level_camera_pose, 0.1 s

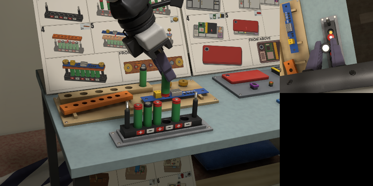R 60 300 772, 46 87 19, 36 1 -93, 17. Base. Camera 438, 1 41 91, 100 -1 0
R515575443546587519536501407017 B500500500

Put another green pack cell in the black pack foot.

R516582442546587518535501406000
